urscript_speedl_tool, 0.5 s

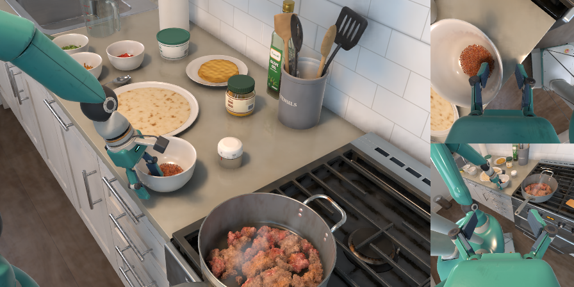R -228 384 237, 20 39 90, 95 16 -28, 96. L -139 728 771, 35 94 3, -38 17 -91, 53. Camera 773, 1 62 78, 100 -1 0

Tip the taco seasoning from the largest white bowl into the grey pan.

speedl(in_tool([0.000, 0.000, 0.000, 0.00, 0.00, 0.00]), a=5) # right
rq_move(0) # right
speedl(in_tool([0.000, 0.000, 0.002, 0.00, 0.00, 0.00]), a=5) # left
rq_move(221) # left
